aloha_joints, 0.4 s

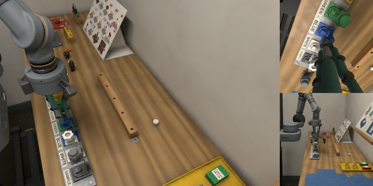R joints -61 105 7 134 -12 45 144, 312 -34 145, 1 0 -100, 34 94 0, 21. Torso joints 790. Base. Camera 318 -529 672, 36 63 -69, 89 -46 4
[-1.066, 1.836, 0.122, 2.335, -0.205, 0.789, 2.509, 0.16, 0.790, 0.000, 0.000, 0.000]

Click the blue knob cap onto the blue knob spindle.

[-1.064, 1.835, 0.124, 2.340, -0.204, 0.782, 2.509, 0.00, 0.789, 0.000, 0.000, 0.000]
